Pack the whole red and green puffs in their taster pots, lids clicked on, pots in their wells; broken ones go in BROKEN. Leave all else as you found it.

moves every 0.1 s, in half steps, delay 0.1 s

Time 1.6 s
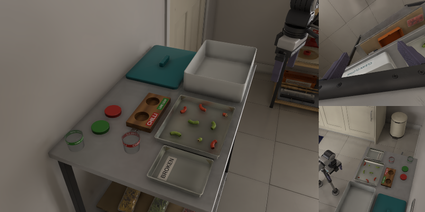C538 R592615436500600500433500425110e655574499

hold
B500502500
B501506500
B501513500
B502520500
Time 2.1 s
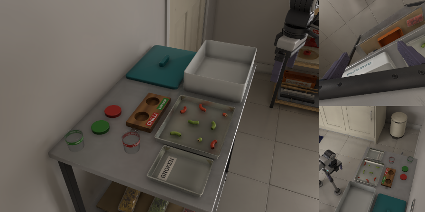C538 R590615435500600500433500425110e654574497

B502526500
B503531500
B503536500
B504540500
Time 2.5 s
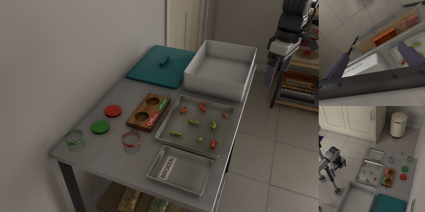C538 R583615428500600500433500425110e648574492

B504542499
B504543499
B504544500
B504543500
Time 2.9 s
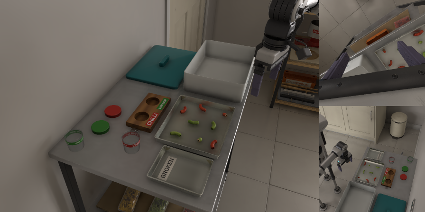C538 R568615415500600500433500426110e632574477

B504542500
B503539500
B503535500
B503530500
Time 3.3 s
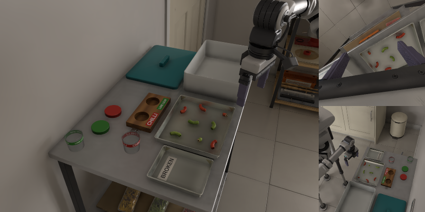C538 R556615403500600500433500426110e620574466

B502524500
B501518500
B501512500
hold
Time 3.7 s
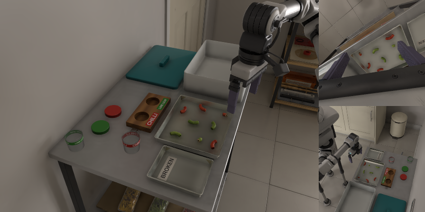C538 R550615398500600500433500426110e614574460

hold
hold
hold
hold
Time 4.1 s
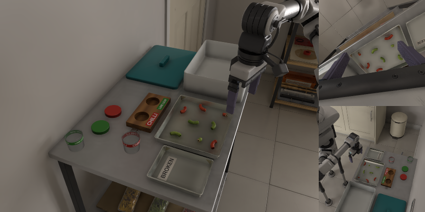C538 R550615398500600500433500426110e614574460

R482500531500506500460
R465500566500514500460
R451500592500520500460
R446502601500522500500e510512504
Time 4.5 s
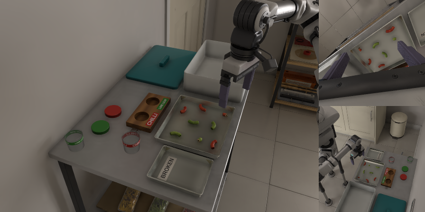C538 R544615409500600499428500431110e616577461

R442512606502524501500
R443528604503526499460
R449554591503526499460
R458578573502524501460
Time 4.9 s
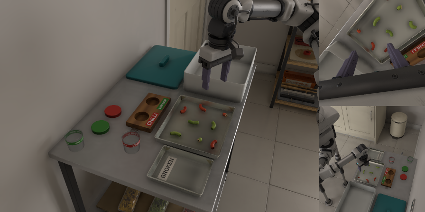C538 R533621429501600499417500445053e615581463

R475588546502520501471
R488580523502518501500
R496550507
R499520502
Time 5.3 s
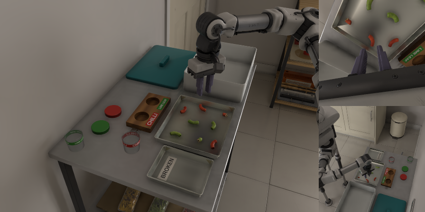C538 R530636435500600500411500455024e615587465

hold
hold
R500536500500504500500
R500570500
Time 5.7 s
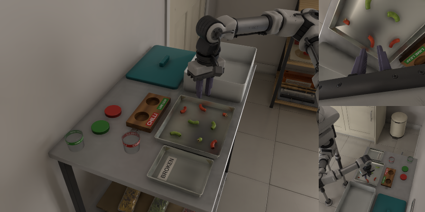C538 R530638435500600500410500456024e615588465

R498574499500504500500
R498550499
R500530500
R500518500
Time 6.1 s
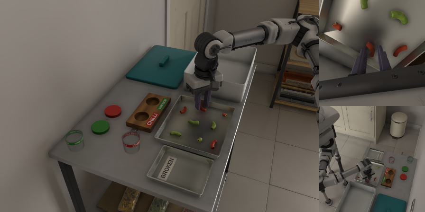C538 R530650435500600500409500457024e615593467

R499508502
R500504500
hold
hold
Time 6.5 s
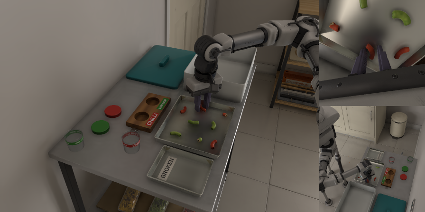C538 R530651435500600500409500457024e615594467

R500498500500500500490
hold
hold
hold
R498494499
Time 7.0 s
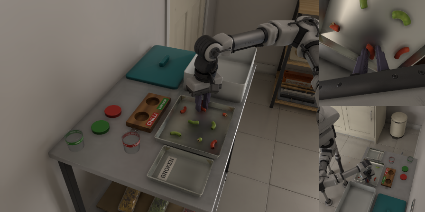C538 R530651435500600500409500457014e615594467

R493464496500502500500
R483432487500506500500
R458418466500510500500
R433428445500510500500
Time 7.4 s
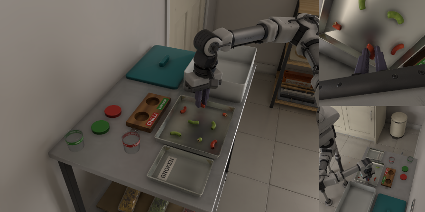C538 R527642433500600500408500460014e610588465

R412454430500510500500
R405478423500512500500
R401492421500514500500
R399498420502514501500
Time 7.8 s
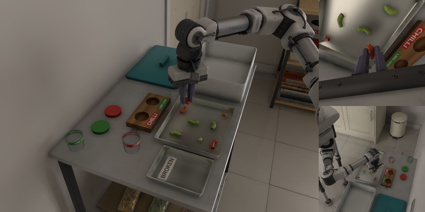C538 R512634421501600500406501466014e592583462

R399500420501512503500
R399500420499512502500
R398500421499512502500
R403502422502510501500
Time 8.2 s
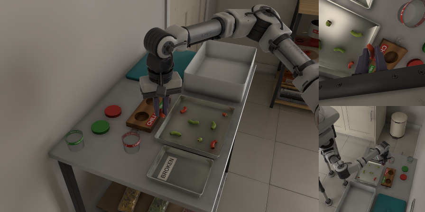C538 R489633402501600500403501476014e563580449

R412502430501508503500
R428500442499508502500
R457502468499506502500
hold
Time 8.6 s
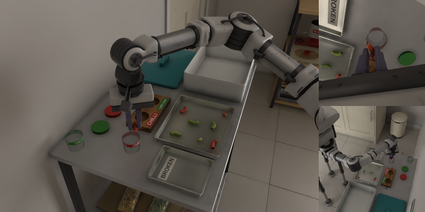C538 R473633389501600500402501483014e548581437

hold
hold
R500500500
hold
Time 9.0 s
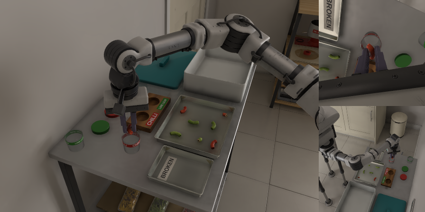C538 R472634388500600500401500483014e548581437

R500508500
R501522498
R504536498e500508504
R503542499
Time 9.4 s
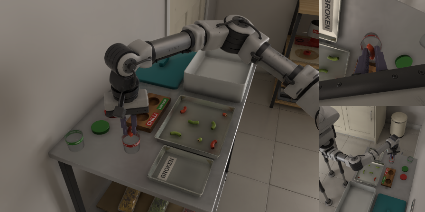C538 R472638388500600500402500483014e548583438

R500538500
R500528500
R500514500
hold
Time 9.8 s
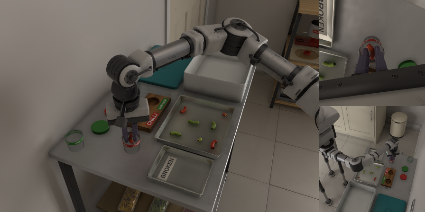C538 R472643388500600500401500483014e548585438

hold
R500500500
hold
R500500500500500500503
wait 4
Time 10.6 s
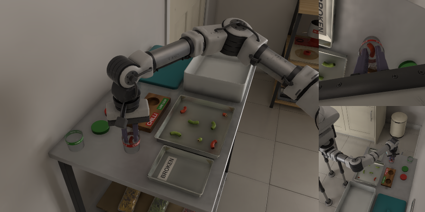C538 R472644388500600500401500483017e548585439

hold
hold
R500474500
R507450500500502500500
